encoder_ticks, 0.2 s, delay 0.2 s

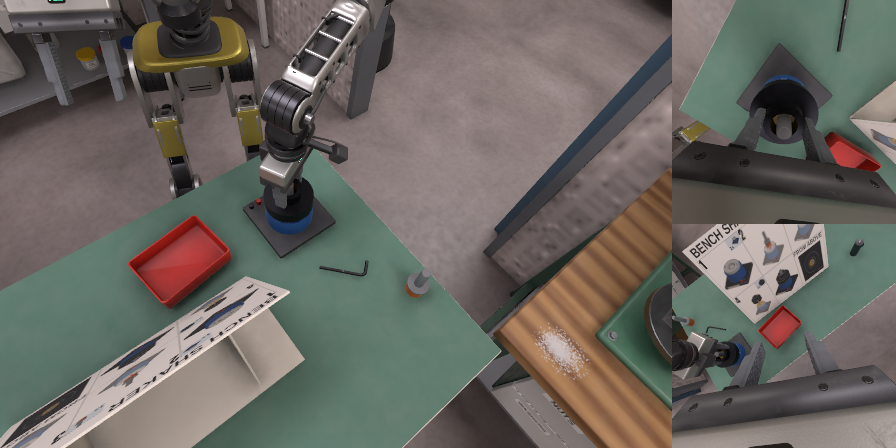R joints 123 31 -88 102 -92 93 -107, 480 -102 334, 57 -4 -82, -6 -100 0, 56. L joints 107 26 -114 76 110 -79 96, 531 147 107, 0 0 -100, 78 -63 0, 51. Torso joints 416. Camera 948 69 741, -45 20 -87, 26 96 9
3448,2403,1048,3209,1001,3111,833,56,3270,2338,752,2908,3295,1153,3139,51,416

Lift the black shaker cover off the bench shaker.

3449,2403,1049,3208,1002,3111,833,56,3295,2325,713,2899,3333,1165,3520,41,416
